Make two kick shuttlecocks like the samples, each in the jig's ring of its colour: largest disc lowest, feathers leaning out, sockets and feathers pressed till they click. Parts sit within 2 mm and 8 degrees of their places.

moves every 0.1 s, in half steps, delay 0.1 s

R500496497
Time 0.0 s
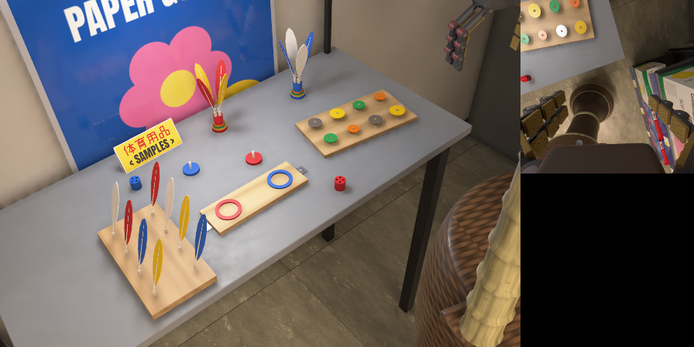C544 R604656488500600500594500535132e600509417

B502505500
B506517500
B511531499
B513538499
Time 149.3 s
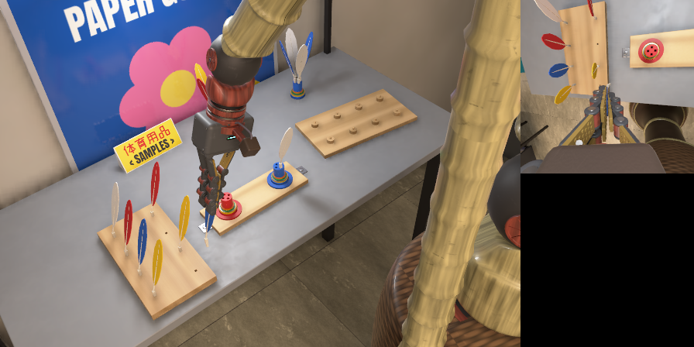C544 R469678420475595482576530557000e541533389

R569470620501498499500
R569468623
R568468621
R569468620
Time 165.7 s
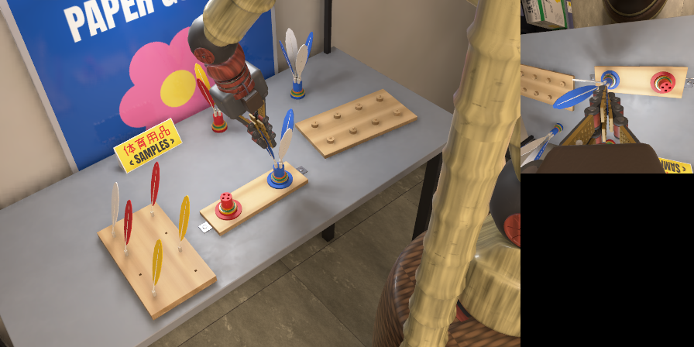C544 R491679459523595518425530441000e533539399

R506498500500500503500
hold
hold
hold
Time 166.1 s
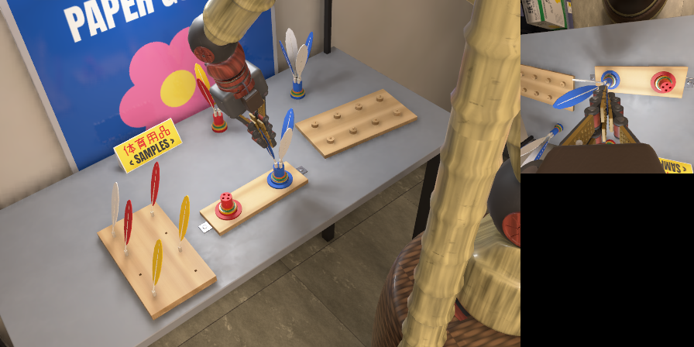C544 R491679459523596518425529441000e534539399

hold
R504498499500500500510
R504498499499500501509
hold
hold
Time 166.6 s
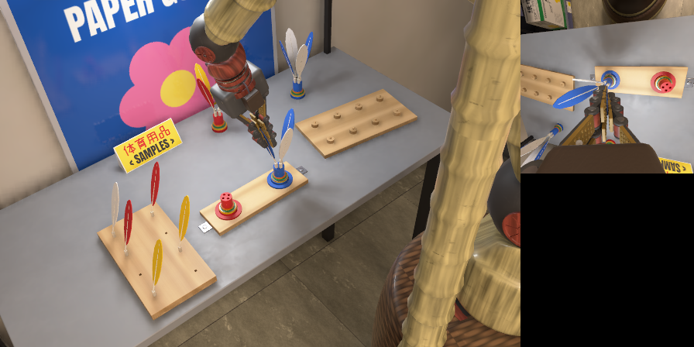C544 R491679459523596518425529441003e534539399

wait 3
R501496499
hold
hold
R500488497500500500507
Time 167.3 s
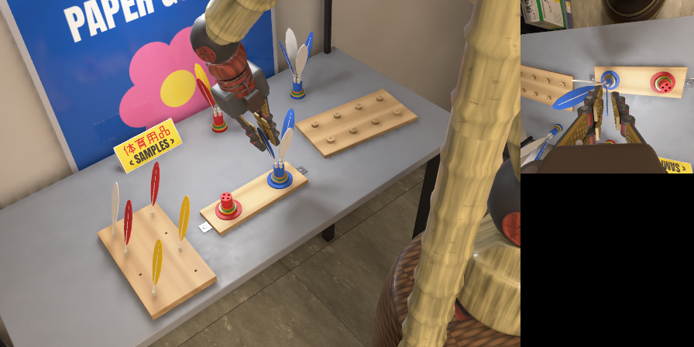C544 R491679459523596518425529440015e534539399

R497476494
R493454490501502501500
R490440487500504500500
R486430486500514500500
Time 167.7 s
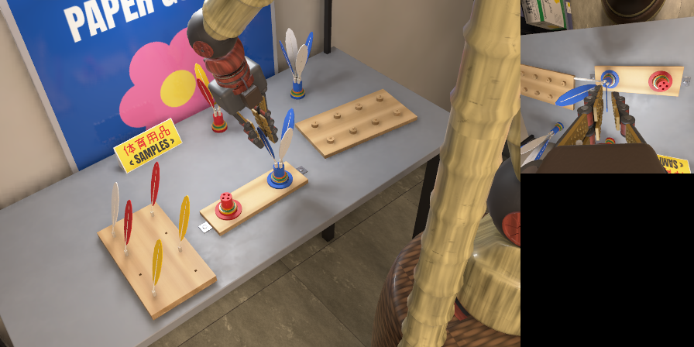C544 R490675458523596518425529441015e535537397

R485434484500526500500
R483444486500546500500
R485458487500560500500
R487468487499570499500
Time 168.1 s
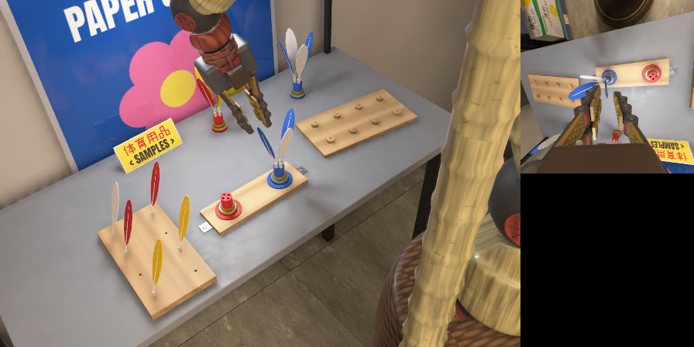C544 R487663455525596514416529455022e537533394

R485472487499574499500
R479478484499578501500
R471484484499578501500
R458496482500576500500
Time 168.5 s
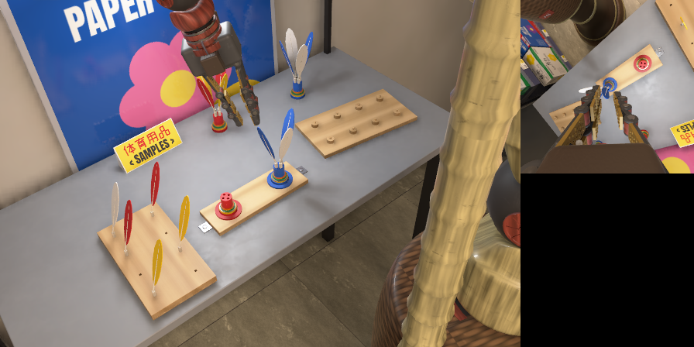C544 R482657453529596500404529501022e534535397

R444504482500576500500
R432512479500576500500
R428516478499578501500
R428518478499578501500
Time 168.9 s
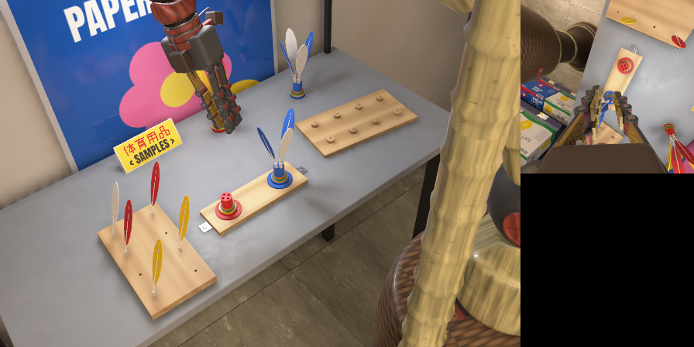C544 R472658450525596485418529550022e527541402

R428516478500578503500
R428516478500576503500
R427516479501576501500
R424518479501576501500
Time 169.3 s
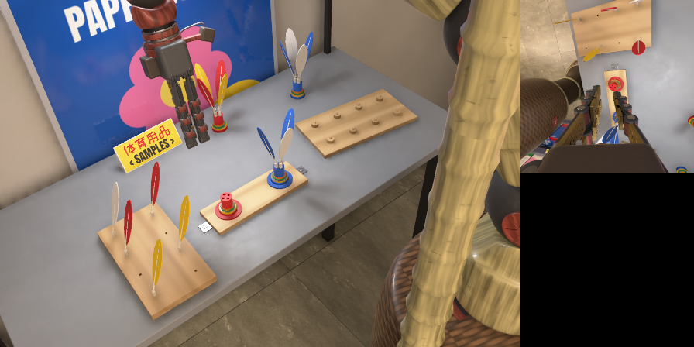C544 R456662445514596474455530584022e521546406

R424516479500578503500
R425516478500578503500
R428514481500578503500
R432512479500578503500
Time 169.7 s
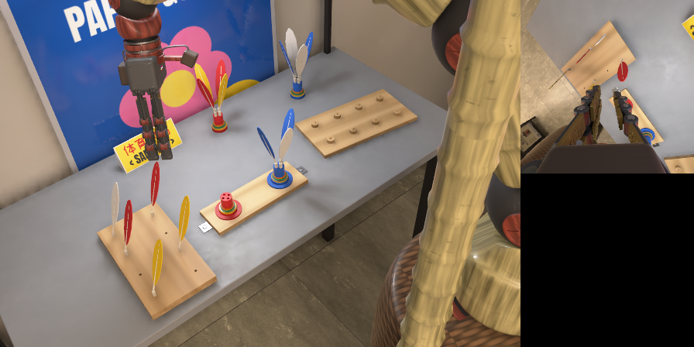C544 R441666441499596471504529595022e517550407

R437510478500578503500
R445508475500576503500
R452506477501572501500
R464508477501560501500
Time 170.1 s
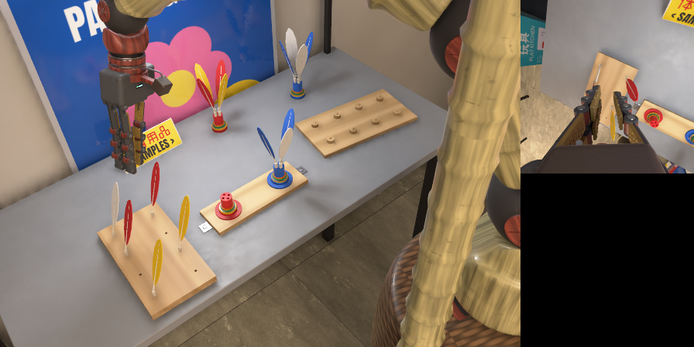C544 R428669437484596475552530580022e515550404

R471510481501546501500
R482514487500528503500
R490512493500514503500
R500506497
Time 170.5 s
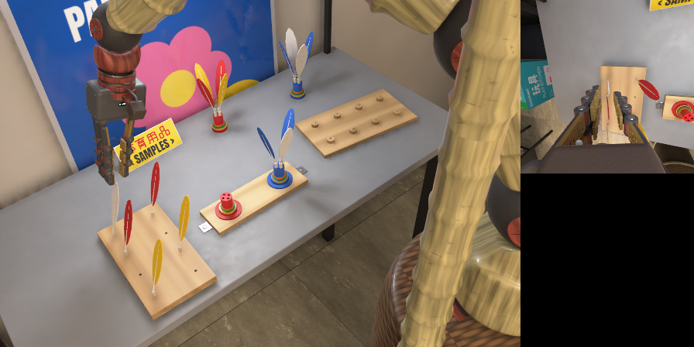C544 R421672434477596482576529558022e514549400

hold
hold
hold
hold
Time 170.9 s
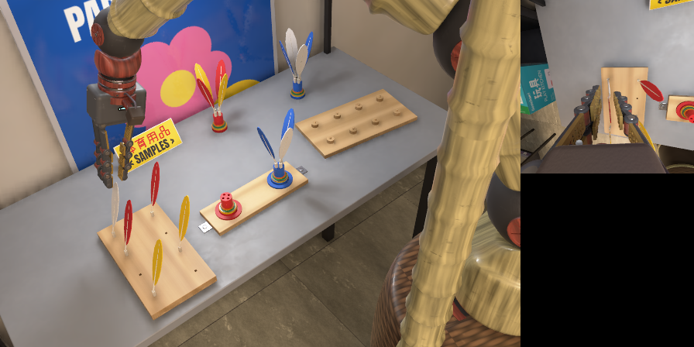C544 R420673434476595482577530557022e514550400

R500504497501500499500
R499512496
R494528491
R490542490
